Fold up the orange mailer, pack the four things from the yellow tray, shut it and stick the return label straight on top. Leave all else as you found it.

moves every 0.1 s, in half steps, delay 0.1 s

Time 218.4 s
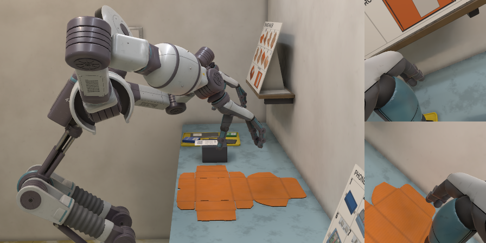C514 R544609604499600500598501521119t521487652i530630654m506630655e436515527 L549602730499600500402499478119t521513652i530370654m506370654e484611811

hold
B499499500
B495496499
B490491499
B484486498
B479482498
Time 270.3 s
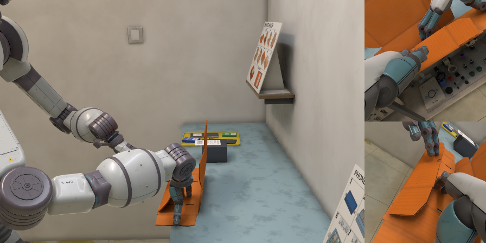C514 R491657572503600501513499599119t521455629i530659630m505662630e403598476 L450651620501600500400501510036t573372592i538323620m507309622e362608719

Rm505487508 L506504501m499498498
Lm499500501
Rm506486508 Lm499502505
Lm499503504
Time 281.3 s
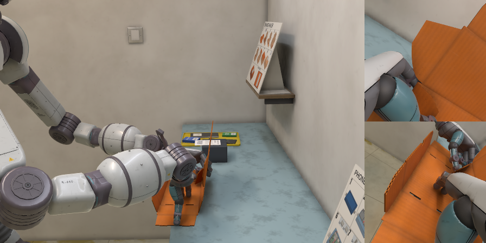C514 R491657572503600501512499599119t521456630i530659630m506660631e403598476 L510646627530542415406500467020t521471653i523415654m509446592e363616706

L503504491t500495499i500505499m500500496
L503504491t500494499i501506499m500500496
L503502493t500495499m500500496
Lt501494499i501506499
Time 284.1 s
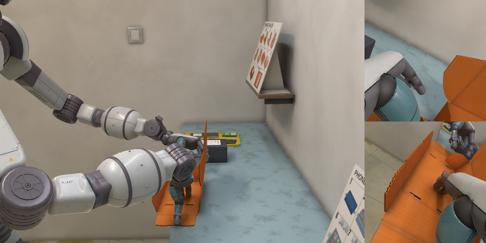C514 R491657572503600501512498599119t522455630i530659630m506660631e403598476 L505639652525548416404500471035t521480653i521404655m509446591e361598730

L399486515512496504500
L399490508511496505500
L398500496
L399508486
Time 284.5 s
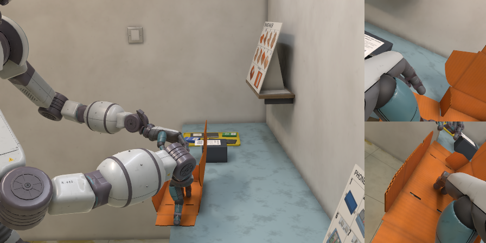C514 R491657572503600501512499599119t521456630i530659630m506660631e403598476 L484636657527556422405500467035t521480653i521404654m509445592e341597737

L398518482500500500500
Rt501501501 L402524480
L428548483
L459574489
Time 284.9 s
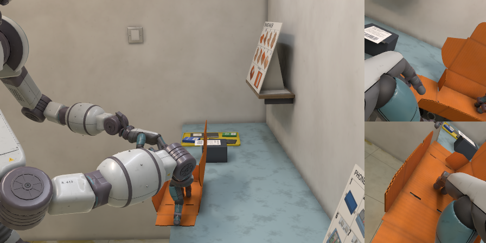C514 R491657572503600501512499599119t521456630i530659630m506660631e403598476 L463638655528557423406500467035t521480653i521404654m509445592e321598738

L485564496
R495530496
hold
hold
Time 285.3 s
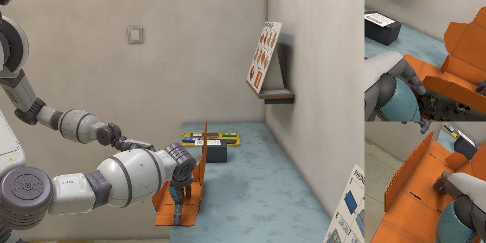C514 R491657572503600501512498599119t522455630i530659630m506660631e403598476 L457648653527557422406500467035t521480653i521404654m509445592e316600736

L503504501
hold
hold
hold
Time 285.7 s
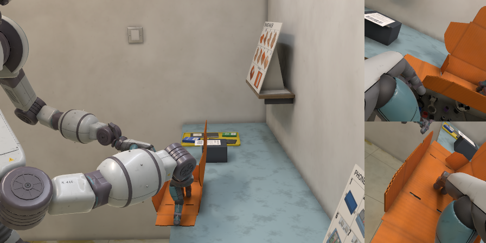C514 R491657572503600501512498599119t522455630i530659630m506660631e403598476 L457648654527557422406500467035t521480653i521404654m509445592e317600736

L503502501
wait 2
L518498480
L535496462
Rt500502501 L553492464501500502500
L562490477501502502500e560514488
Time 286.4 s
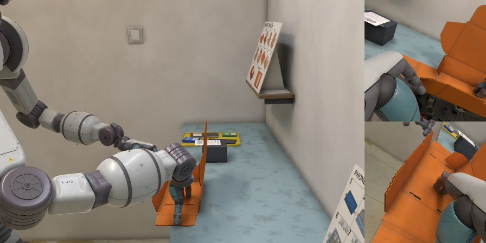C514 R491657572503600501512498599119t522455630i530659630m506660631e403598476 L462647649527557422406500467035t521480653i521404654m509445592e319603733

L563486479501506502500
Rt500502501 L556488469500510500500
L543488454500512500500i500499501
Rm502488507 L528492445500508500500
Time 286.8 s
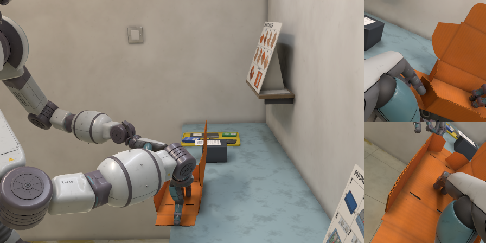C514 R491657572503600501512499599119t521456630i530659630m506660631e403598476 L473644643523557421404500472034t521480653i521405654m509445592e333605731

L510500443500504500500
L497510449
L496510469
hold
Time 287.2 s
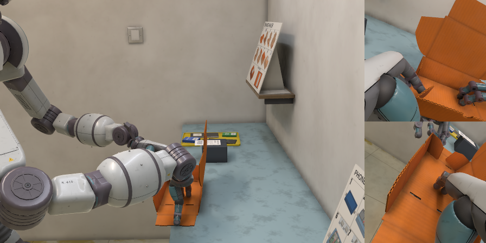C514 R491657572503600501512499599119t521456630i530659630m506661631e403598476 L474644632521557421403500475035t521480653i521403655m509445592e338609726

Li500501499
Rt501501501
L503504498t500499501
Rm503488508 Lt500496500i501500500
L502504496i500500501
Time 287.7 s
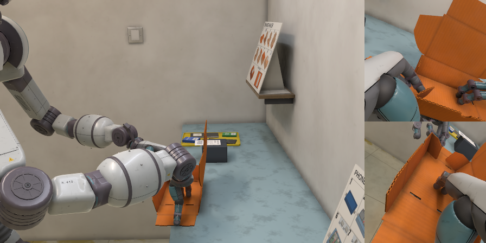C514 R491657572503600501512499599119t521455630i530659630m506660631e403598476 L474645632521557421403500475035t521480653i521403654m509445592e338611724

L501506494t500496500
Lt500496500
L503506493i500500499
L502508492501502502500t500497500
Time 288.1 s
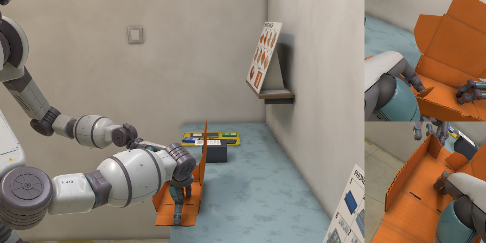C514 R491657572503600501512498599119t522455630i530659630m506660631e403598476 L474645632521557421403500474031t522475653i521402655m509445592e337611724

Lt500497500
L500508490t500497500
Lt500497500
L499508488t500497500
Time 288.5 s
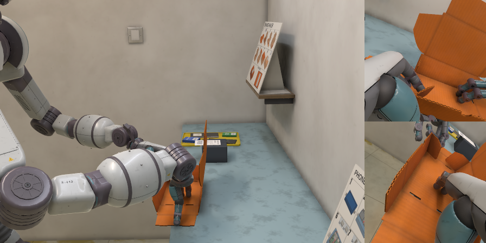C514 R491657572503600501512498599119t521455630i530659630m506660631e403598476 L474645632520558421403500475027t522471653i521402654m509445591e338611724

hold
Rt500502502m503489507 L501508487t499497500
L501508487
L501510487t500497500
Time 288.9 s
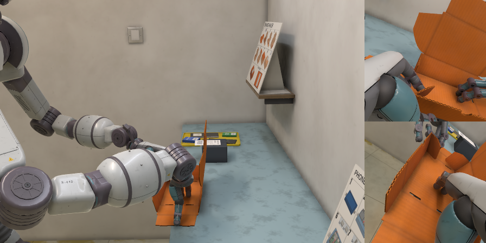C514 R491657572503600501512498599119t521455630i530659630m506660631e403598476 L473646631520558421403500475024t522468653i521402654m509445591e338611724

L501508487t500497500
R493528497t501503502m502489507
Rt502503502 Lt500498500
Lt500498500
